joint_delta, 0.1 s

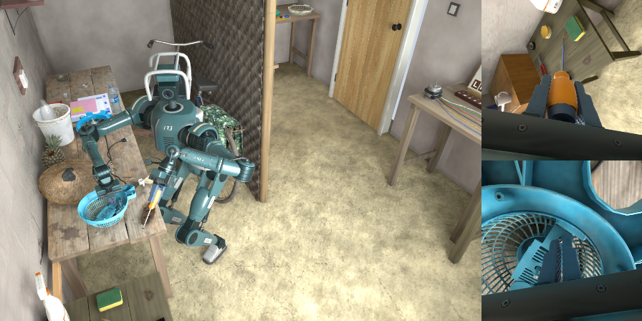R joints 85 16 -93 88 88 -90 4, 449 -29 73, -6 -7 -100, -93 37 3, 5. L joints 114 80 -87 132 71 -85 149, 440 334 310, 70 13 -70, -69 -10 -71, 30. Torso joints 257. Base. Camera 1021 1305 1349, -59 -52 -62, -65 76 -1

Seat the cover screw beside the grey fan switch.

R498500499499498502500501 L500500500500500500500470 B500500500
